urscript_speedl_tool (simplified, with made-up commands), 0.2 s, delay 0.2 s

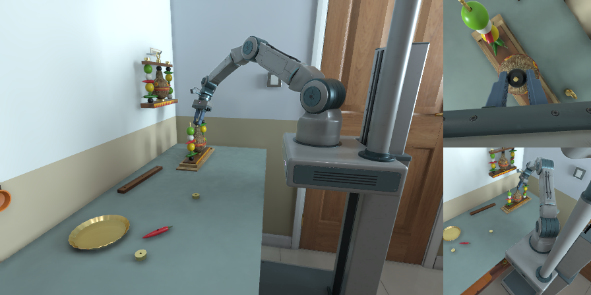R -131 226 1251, -28 91 -32, -75 0 66, 25. Base. Camera 434, 0 28 96, 100 -1 0

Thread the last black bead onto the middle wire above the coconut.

speedl(in_tool([-0.001, -0.001, 0.002, 0.00, 0.00, 0.00]), a=5)
rq_move(211)
set_base([0.000, 0.000, 0.00])
